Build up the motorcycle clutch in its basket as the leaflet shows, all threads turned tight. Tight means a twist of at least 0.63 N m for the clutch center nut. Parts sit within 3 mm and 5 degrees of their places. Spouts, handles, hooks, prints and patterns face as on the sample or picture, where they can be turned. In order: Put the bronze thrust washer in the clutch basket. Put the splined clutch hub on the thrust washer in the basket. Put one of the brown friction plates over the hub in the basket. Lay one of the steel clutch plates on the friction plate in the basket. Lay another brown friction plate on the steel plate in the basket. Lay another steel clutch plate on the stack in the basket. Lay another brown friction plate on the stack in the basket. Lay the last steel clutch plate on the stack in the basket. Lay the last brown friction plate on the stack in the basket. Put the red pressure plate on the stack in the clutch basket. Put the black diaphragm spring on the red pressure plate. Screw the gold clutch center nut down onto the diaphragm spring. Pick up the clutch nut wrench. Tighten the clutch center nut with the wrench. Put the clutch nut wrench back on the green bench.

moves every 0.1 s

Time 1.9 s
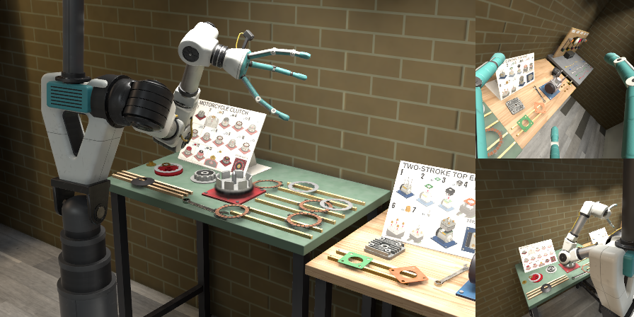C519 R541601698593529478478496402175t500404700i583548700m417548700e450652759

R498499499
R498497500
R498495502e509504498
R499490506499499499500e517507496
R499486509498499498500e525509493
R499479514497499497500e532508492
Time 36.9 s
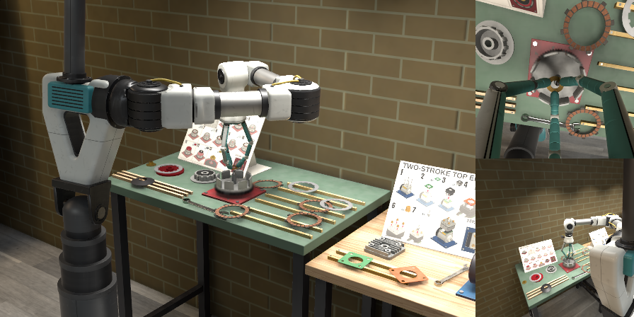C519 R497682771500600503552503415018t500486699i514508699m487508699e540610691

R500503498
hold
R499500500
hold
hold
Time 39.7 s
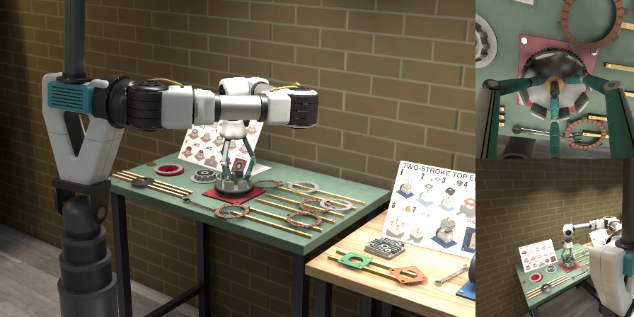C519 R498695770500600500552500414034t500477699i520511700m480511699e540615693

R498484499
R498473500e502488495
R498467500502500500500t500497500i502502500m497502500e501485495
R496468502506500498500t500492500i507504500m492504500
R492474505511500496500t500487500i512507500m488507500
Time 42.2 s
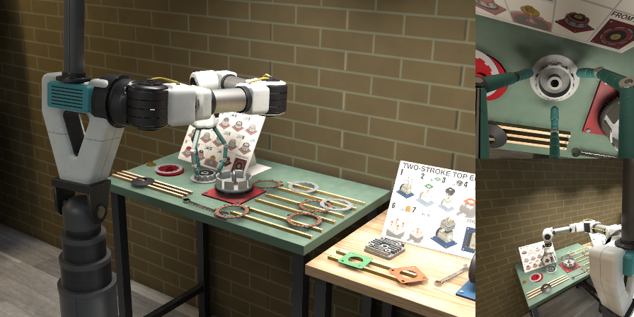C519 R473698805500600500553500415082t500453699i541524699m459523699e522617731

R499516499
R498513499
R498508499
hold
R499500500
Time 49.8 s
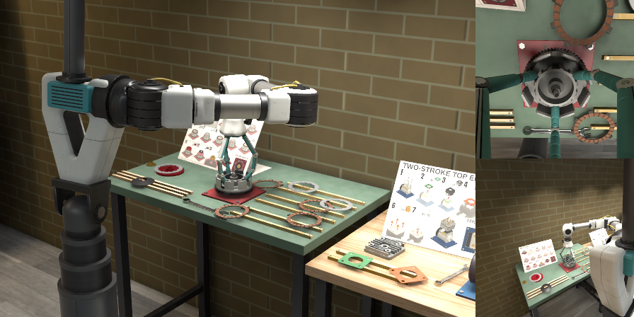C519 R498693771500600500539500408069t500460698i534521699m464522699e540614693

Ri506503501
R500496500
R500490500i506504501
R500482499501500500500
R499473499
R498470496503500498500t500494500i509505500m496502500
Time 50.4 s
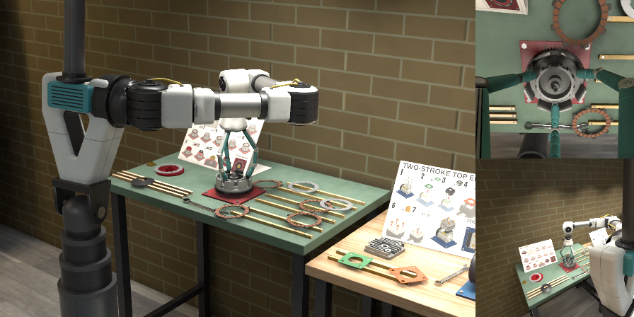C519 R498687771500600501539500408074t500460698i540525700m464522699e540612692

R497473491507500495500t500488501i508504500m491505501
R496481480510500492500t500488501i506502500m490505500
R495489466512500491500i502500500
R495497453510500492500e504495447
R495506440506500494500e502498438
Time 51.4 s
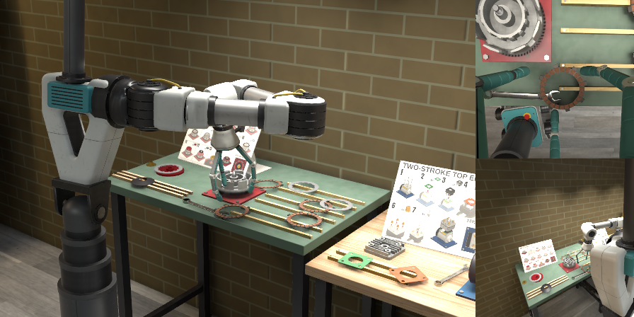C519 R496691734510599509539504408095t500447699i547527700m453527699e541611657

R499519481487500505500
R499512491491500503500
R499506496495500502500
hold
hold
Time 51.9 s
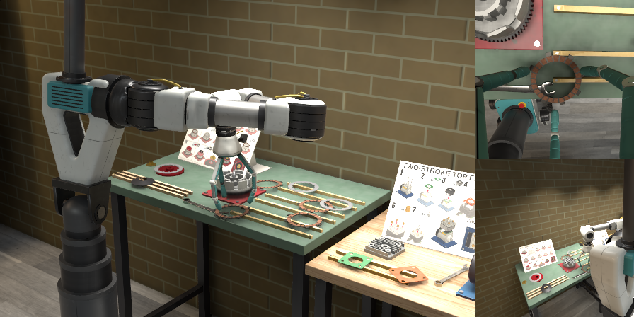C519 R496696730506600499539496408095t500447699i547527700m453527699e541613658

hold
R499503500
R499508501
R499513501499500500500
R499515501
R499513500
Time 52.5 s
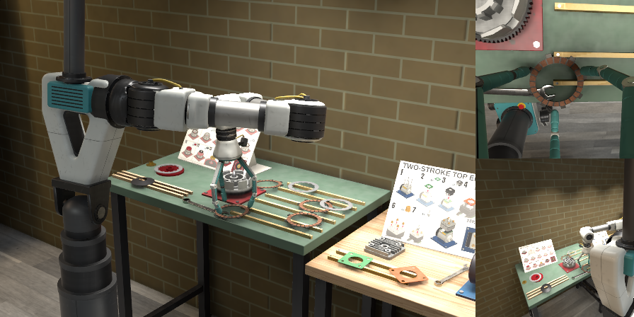C519 R496699730506600498539496408095t500447699i547527700m453527699e541614659

R499509499
hold
hold
R499501500
hold
Rt500505500i496497500m505497500
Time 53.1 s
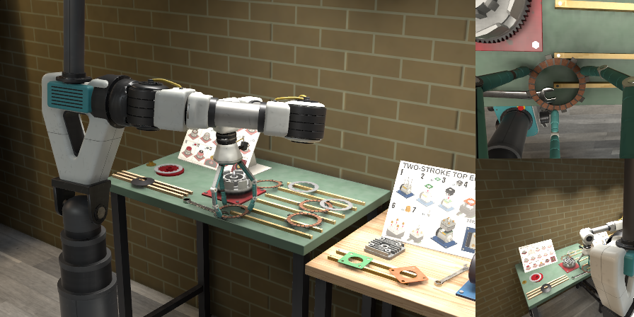C519 R496702730506600498539496408096t500446699i547528699m453527699e541614659

hold
Rt500505500i496497500
R499501499t500505500i496497500m500499500
Rt500505500i499500500
Rt500505500
Rt500502500i497498500m504497500
Rt500506500i491494500m509494500
Rt500510499i485491499m515491499
Rt500511499i484490499m516491499
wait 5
R499500499
R499498499
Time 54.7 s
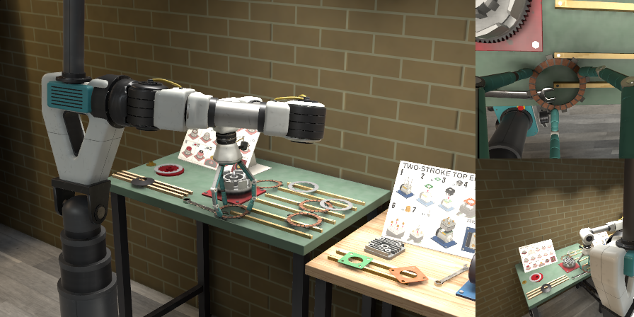C519 R496702730506600498539496408089t500452699i545526699m455526699e541614659

R499496499
R498493500
R498487500
R498484500
R499484500
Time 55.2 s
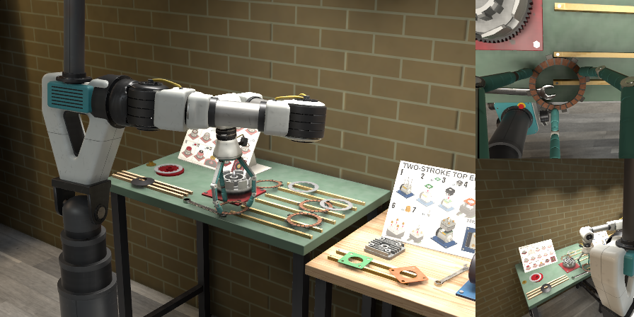C519 R496698730506600498539496408089t500452699i545526700m455526699e541614659

R499488500
R499492500
hold
hold
hold
R498491501503500498500
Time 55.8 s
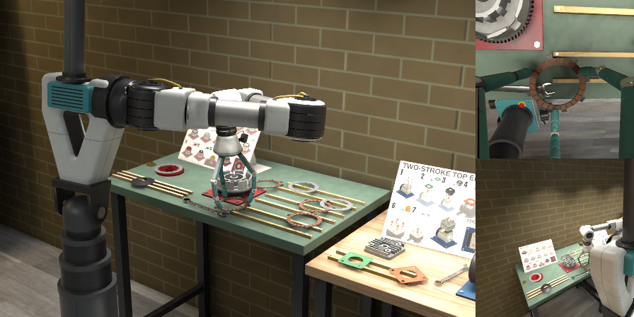C519 R496696730506600498539496408089t500452699i545526700m455526699e541613659

R498482503506501497500
R498469512511502495500
R498461522513505495500e500487497
R499460539513507496500
R500465552510510498500
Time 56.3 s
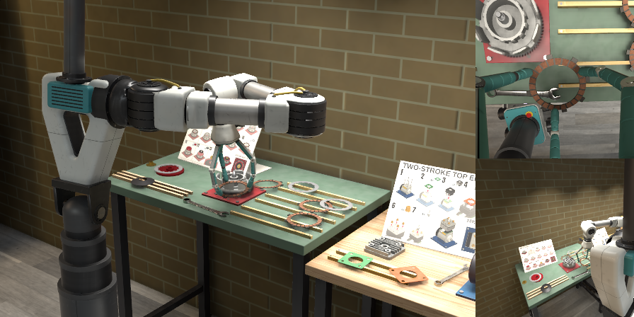C519 R497686736511599510536505407089t500452699i545526700m455526699e541609659

R501477564507512501500
R501488568503513503500
R501497565499512505500e500500557
R502502558494510507500e497501555
R502507544490508509500
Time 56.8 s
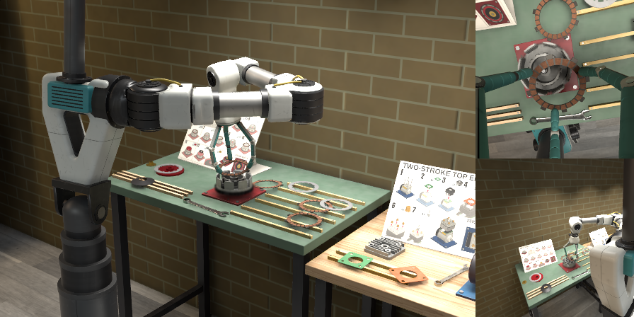C519 R497679764509599512518510402089t500452699i545526700m455526699e541608683

R502511530489505509500
R501515516491503507500
R500517507495501504500
R499516501
R499513500
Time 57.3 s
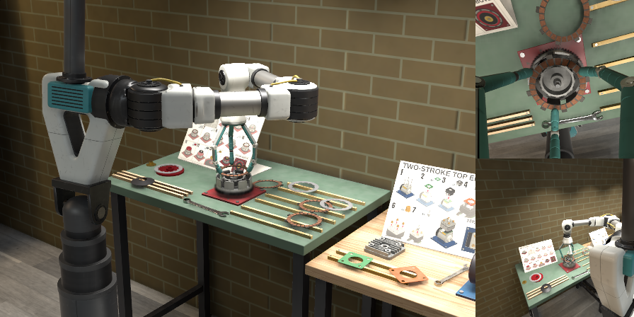C519 R498685772500600500513500401089t500452699i545526700m455526699e540611694

R499507499
hold
hold
hold
R498500500
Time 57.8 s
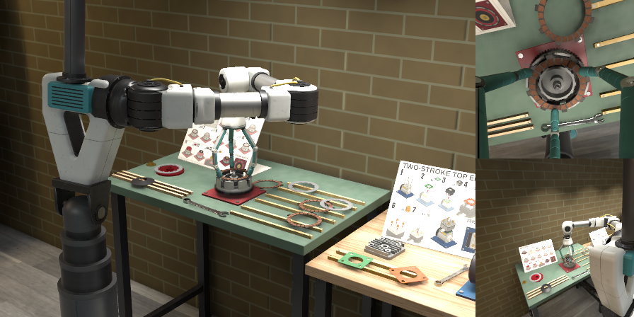C519 R498687772500600500513500401089t500452699i545526700m455526699e540612694

R498502500500501500500
R498503500
R499504500
hold
Ri484491498
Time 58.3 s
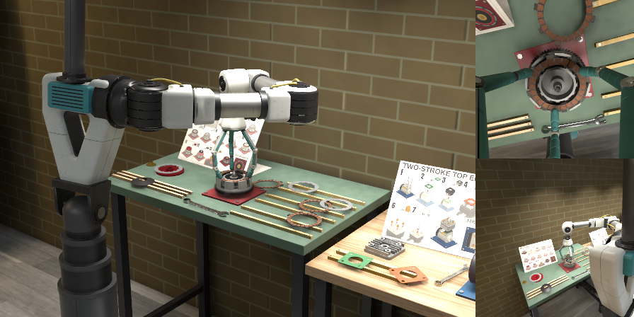C519 R498689772500600500512500401089t500452699i545526700m455526699e540613694

Rt500507500i488493499m512493499
Rt500501501i495497500m505497500
Rt500497501i500500499m500499500
Rt500496500i501501500m499500500
Rm499501500
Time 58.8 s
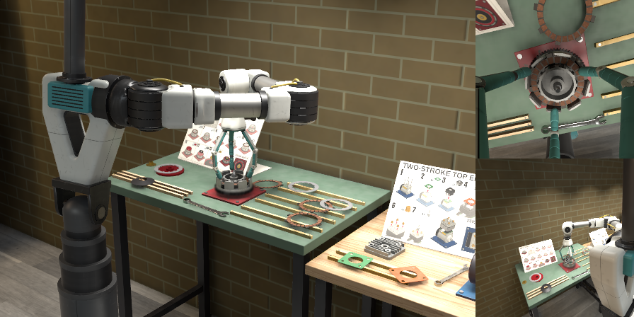C519 R498689772500600500512500401091t500448700i545526699m455525699e540613694

Rm499501500
hold
Rt500501500
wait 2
R499494500
R499488500500500499500t500501500i499499500m501499500
R499481499502500497500m501500500
R501478497505500494500
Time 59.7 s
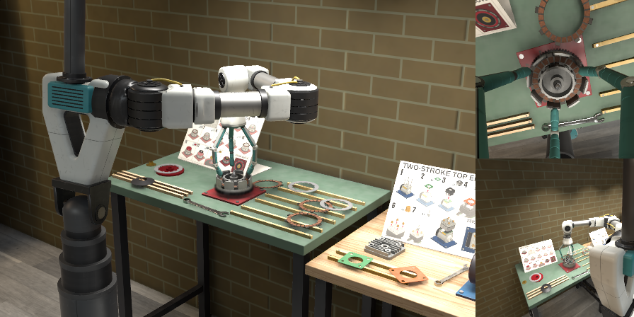C519 R498685772501600501512501401090t500449699i545526700m456526699e540611694

R509479492510502489500
R520482486514504485500
R536486478518507482500
R551488473519508483500
R564492468516510487500e500498418
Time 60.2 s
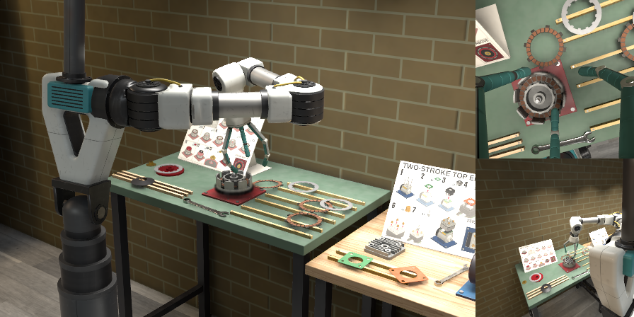C519 R510679767521596520508518402090t500449699i545525700m456526699e542608678

R572497466512511492500e494500418
R577503466508512497500e490502421
R579508466505512500500e487503431
R580513466503512503500
R579517467500511506500
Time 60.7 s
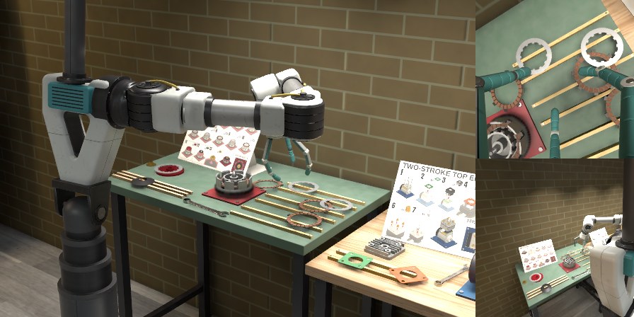C519 R546681752529592527491530405090t500449699i545525700m456526699e538608647

R577521469495511511500
R574524472489511516500
R564525479484510520500
R550524485482507522500
R531519492484505518500
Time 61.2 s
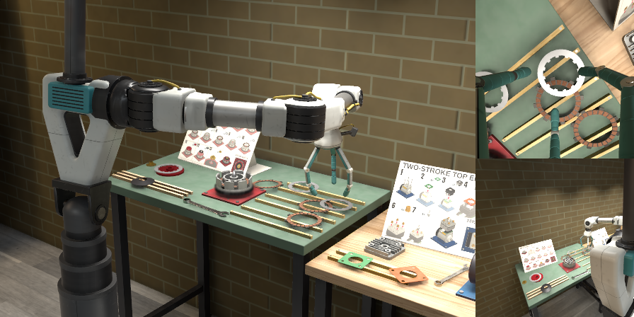C519 R573693741507600506473507404090t500449699i545525700m456526699e539610650

R517513496488503513500
R506506498493502507500
hold
hold
hold
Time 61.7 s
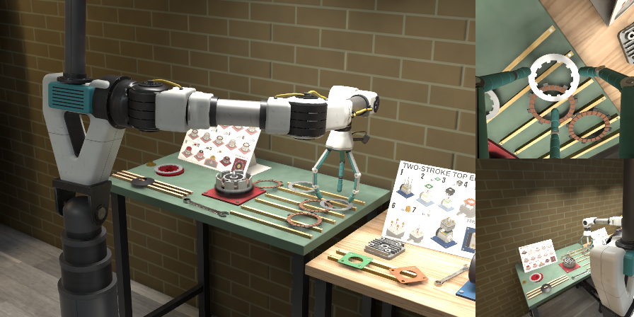C519 R575695740497600497470496405090t500449699i545525700m456526699e541612660

hold
hold
R500503500
R500507500
R500513500
R499514500
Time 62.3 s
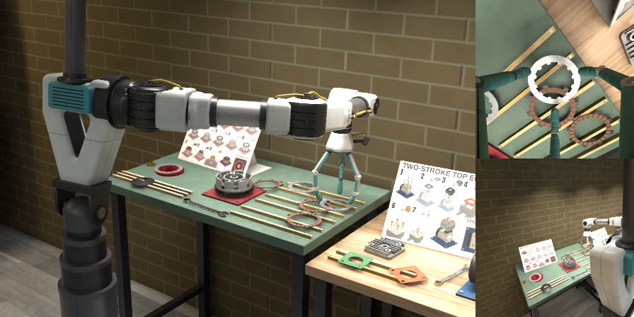C519 R576698740498600497470497405090t500449699i545525700m456526699e541612661

R499512500
R499508500501500500500
hold
hold
Rm500499500
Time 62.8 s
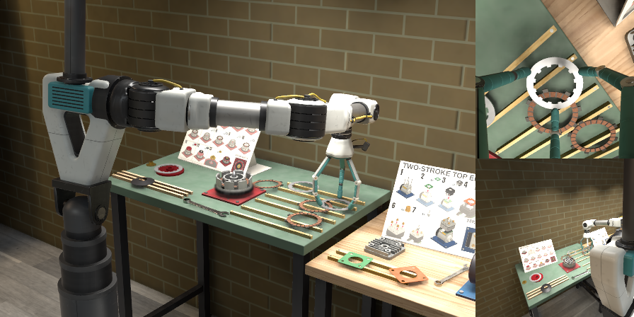C519 R576701740497600498470497404090t500449699i545525700m456526699e541613661

hold
Rt500505500m504497500
hold
Rt500505500
Rt500505500m504497501
Rt500505500m504497501
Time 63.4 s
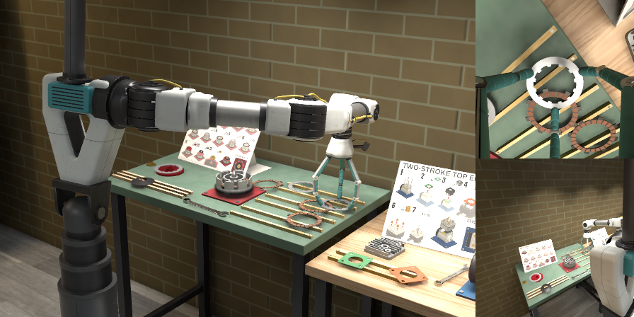C519 R576701740497600498471497404085t500454699i545525700m458525699e541613661

Rt500501500
Rt500501500i498499500m502499500
Rt500506499i492496499m507495499
Rt500511499i487493499m513492499
Rt500513498i485492498m515490498
Rm515490498
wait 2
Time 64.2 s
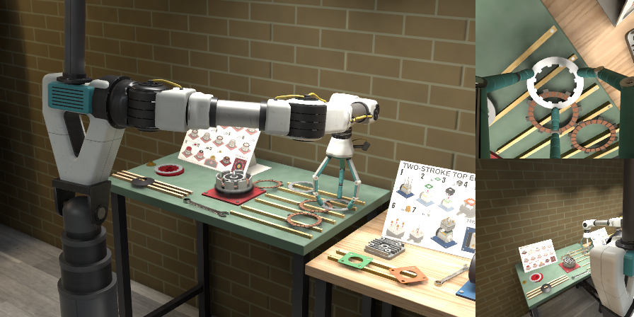C519 R576701741497600498470497405083t500455699i542524699m458525699e541613661

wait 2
R498500499
R498498499
R499496499
R499492499
R499487499
R498484499
R498483500
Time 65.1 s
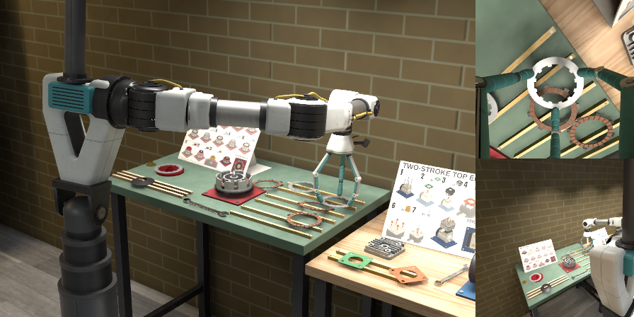C519 R576698740498600498470497405083t500455699i542524699m458526699e541613660

R498486500
hold
hold
hold
hold
R497494500502499497500
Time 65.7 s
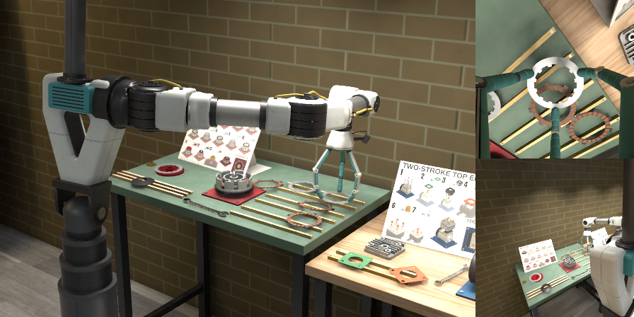C519 R576695740498600498470497405083t500455699i542524699m458526699e541612660

R493488500505499494500
R483477502510498488500
R471469505515496483500
R456463511517494480500
R443462516517492479500
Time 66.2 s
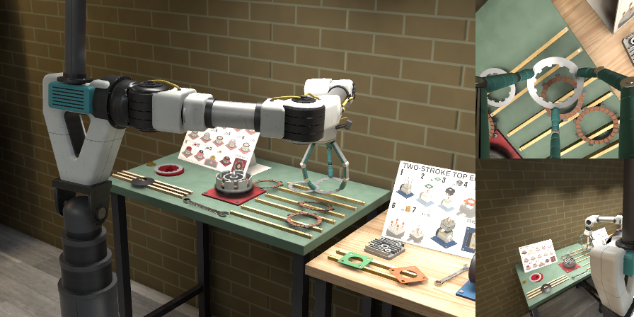C519 R567685744518597516477519405083t500455699i542525699m458526699e538610646

R432466522513490482500
R425473526508489486500
R422482529502488491500e508496523
R422490530498488495500e512494539
R423496530496488498500
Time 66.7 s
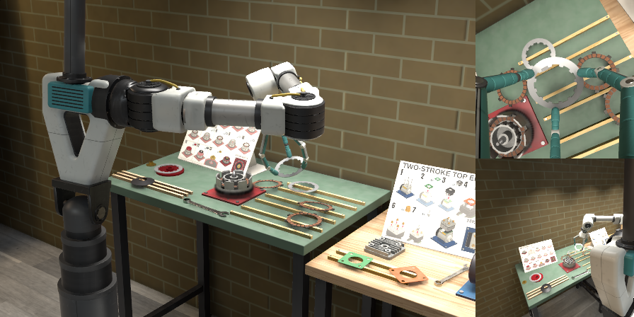C519 R537676756531591528497530405083t500455699i542525699m458526699e539608648

R424499530495489500500
R425502530492489503500
R428504529488489508500
R437506527484490513500e500499571
R448507524482491517500
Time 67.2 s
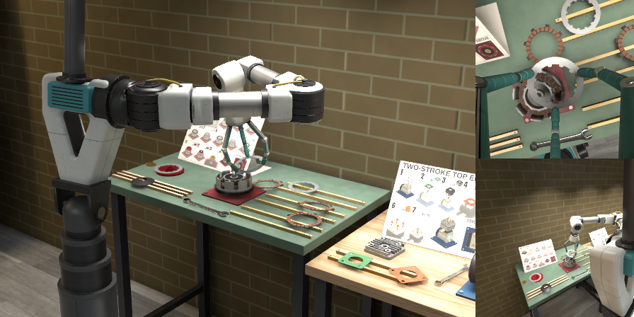C519 R507678767519597517510515402083t500455699i542525699m458526699e542607678

R463509519483494517500
R475511513486496516500
R487515507490498512500
R494517503
R498517500498499503500
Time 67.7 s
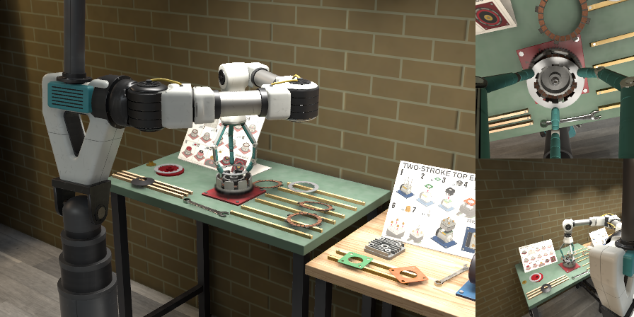C519 R498684771500600500514500401083t500455699i542525699m458526699e540610693

R499513499
R499508499
hold
hold
hold
R499500500500501499500
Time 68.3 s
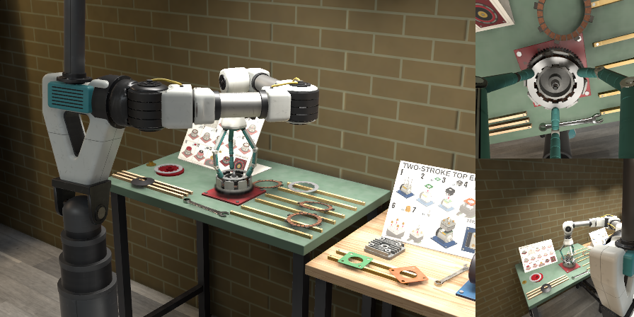C519 R498688771500600500514500401083t500455699i542525699m458526699e540612693

R499501500
R498502500
R498503500
R499503500
R499503500
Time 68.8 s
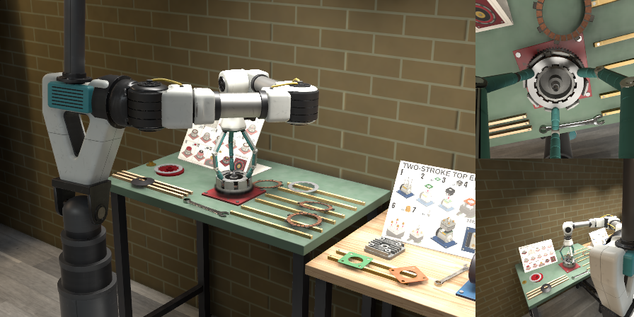C519 R498689771500600500514500401083t500455699i542525699m458526699e540612693

R499502500
Ri487492499
Rt500508499i490494499m511492499
Rt500501500i496498500m504496500
Rt500497500i499500500m500498500
Rt500496500i500501500m499499500
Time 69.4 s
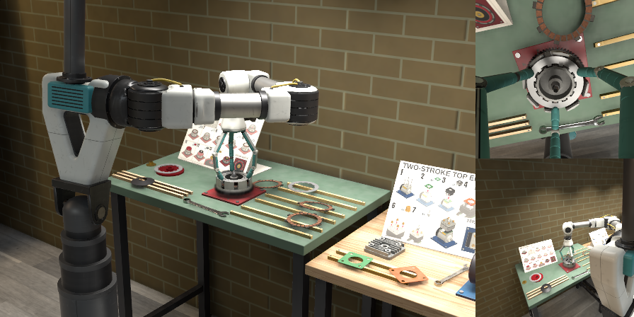C519 R498690771500600500514500401083t500453699i542524699m459525699e540612693

hold
Rm498499500
Ri500501501
hold
hold
R499497499t500505500m499499500
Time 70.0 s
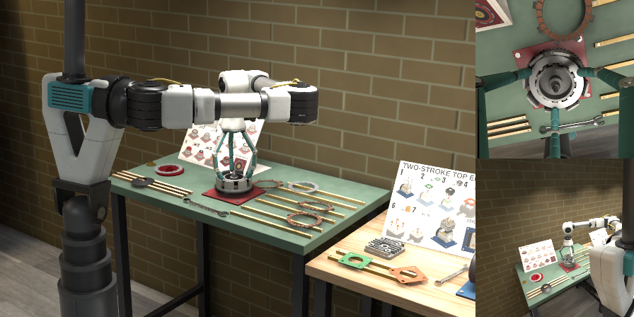C519 R498690771500600500514500401085t500451699i542524700m458525699e540612693

R499494499500499500500
R499492499500492500500t500505500
R499492500500484500500i497498499m503499500
R499494500500475500500t500506500i491494499m510495500
R499497500500468500500t500502500i496498499m504498500
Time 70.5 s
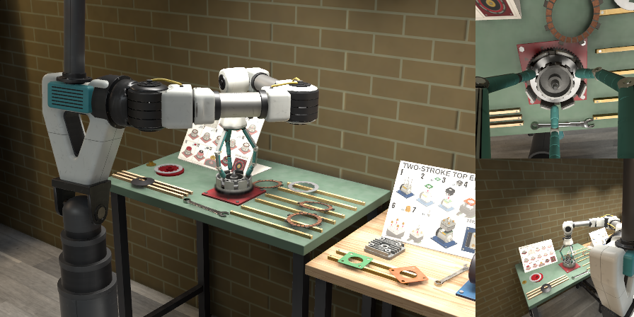C519 R498687771500600500533500406071t500459699i537521699m464521699e540612693

R499498499500464500500t500501500i499499500e500498498
R499499499500463500500i500500501m499501500
R499498499500463500500
R499499499500464500500i499499500
R499499499500468500500
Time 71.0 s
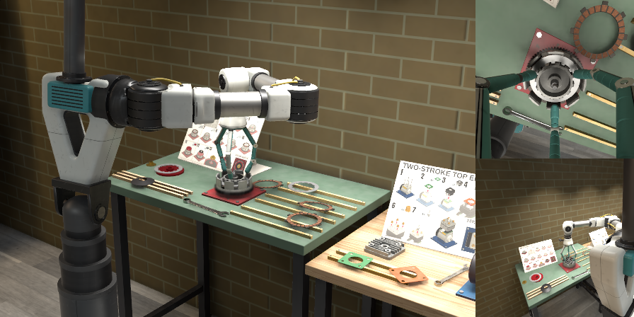C519 R498687770500600500576500436071t500459699i536521700m463521699e540611693

R499499499500472500500
R498499499500480500500
R498499499500486500500
hold
R499498500500497500500
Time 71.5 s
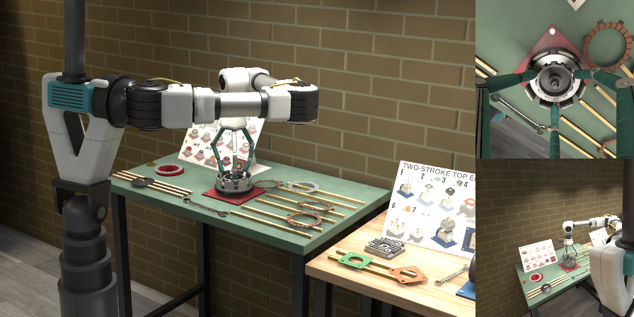C519 R498687770500600500590500456071t500459699i536521699m463521699e540612693

hold
hold
hold
R499501499
R499503499
R498504499500499500500
